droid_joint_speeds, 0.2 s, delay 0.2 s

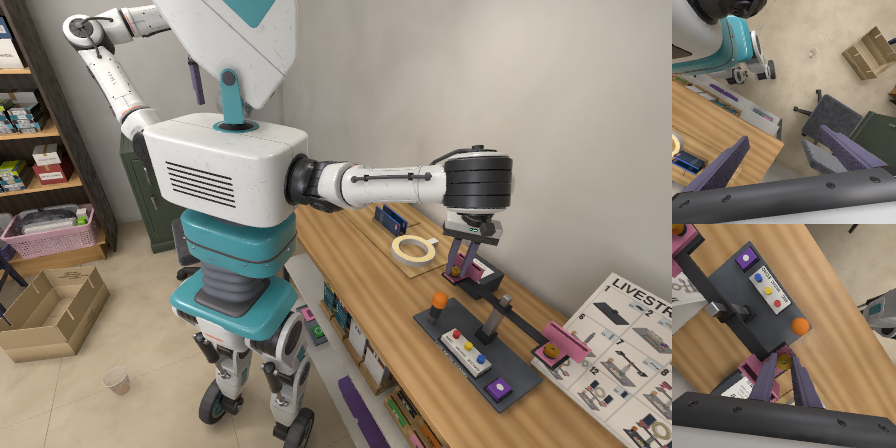R joints 45 124 -66 114 -74 67 167, 217 -566 172, 0 0 -100, -8 100 0, 25. L joints -11 135 45 100 -40 104 -141, 339 281 472, 0 0 -100, 0 100 0, 128. Torso joints 399. Base. Camera -492 -453 720, 78 27 -56, 37 -93 6

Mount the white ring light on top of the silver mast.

[0.00, 0.00, 0.00, 0.00, 0.00, 0.00, 0.01, 0.68, 0.00, 0.00, 0.00, 0.00, 0.00, 0.00, 0.00, 0.00, 0.000, 0.000, 0.000, 0.00]
